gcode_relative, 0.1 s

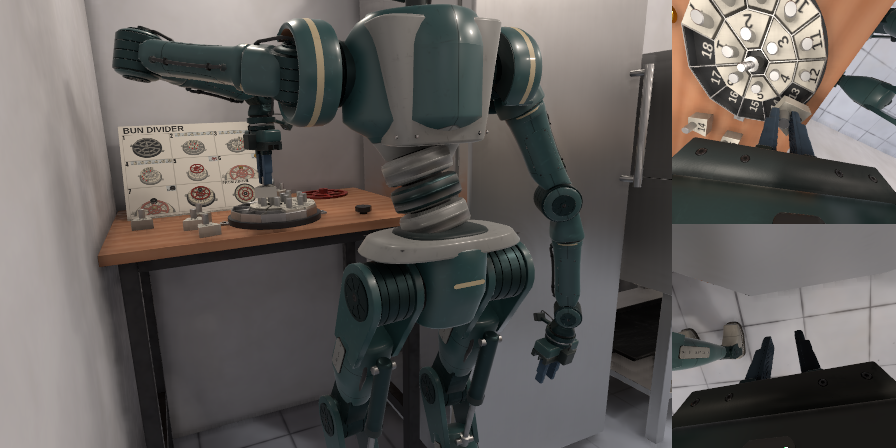R 77 -428 442, 24 2 -97, 7 -100 0, 30. L 371 228 999, 0 0 -100, -97 -24 0, 15. Base. Camera -743 468 1131, 91 -35 -22, -36 -93 -4

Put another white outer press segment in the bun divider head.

T2 G91 G1 X-1.1 Y-2.3 Z-5.7 A0.0 B0.0 C0.0 S8.8
